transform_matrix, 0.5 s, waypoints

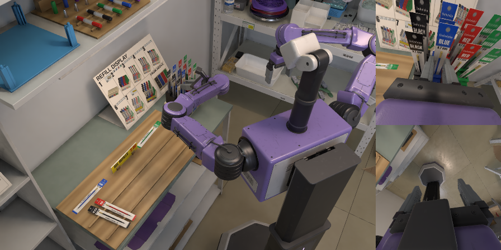R 383 -182 297, 0 0 -100, 0 -100 0, 94. L 665 127 151, 78 47 -42, 51 -86 -1, 24. Base. Camera -520 662 1265, 62 -28 -73, -43 -90 -1
right matrix: 1.000 0.001 0.001 0.383 0.001 -1.000 0.002 -0.182 0.001 -0.002 -1.000 0.297; gripper: 0.094
left matrix: 0.366 0.515 0.775 0.665 0.209 -0.857 0.471 0.127 0.907 -0.010 -0.421 0.151; gripper: 0.024
base: 0.000 0.000 0.000

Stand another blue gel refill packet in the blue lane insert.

right matrix: 1.000 0.001 0.001 0.383 0.001 -1.000 0.002 -0.182 0.001 -0.002 -1.000 0.296
left matrix: 0.367 0.514 0.776 0.665 0.209 -0.858 0.470 0.127 0.907 -0.010 -0.422 0.133; gripper: 0.039
